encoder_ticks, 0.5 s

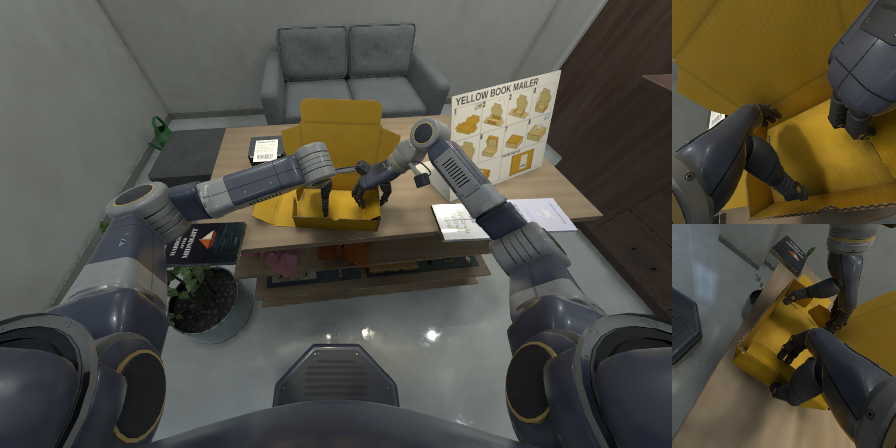R joints 30 64 -62 68 84 -86 -60, 542 -105 48, 0 -4 -100, 1 100 -4, 37, tips 15 20 124, 24 71 125, 6 72 125, -10 41 60, -21 41 54. L joints 19 75 -85 88 40 -84 74, 556 35 60, -1 -1 -100, -99 -11 2, 96, tips 15 18 120, 21 -112 120, 4 -114 122, -13 -114 118, -27 -108 100. Torso joints 501. Base. Head 0 54. Camera 107 0 552, 58 0 -82, 0 -100 0
2384,2775,1348,2822,3005,1071,1368,37,15,20,124,24,71,125,6,72,125,-10,41,60,-21,41,54,2266,2896,1086,3054,2498,1089,2894,96,15,18,120,21,-112,120,4,-114,122,-13,-114,118,-27,-108,100,501,0,0,2048,2048,2668

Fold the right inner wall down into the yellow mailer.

2384,2775,1348,2822,3005,1070,1368,36,14,20,124,24,70,125,7,72,125,-10,41,61,-22,40,54,2318,2913,1102,3131,2500,1064,2921,96,15,30,112,21,-123,112,4,-124,114,-13,-125,110,-29,-119,90,500,0,0,2048,2048,2668
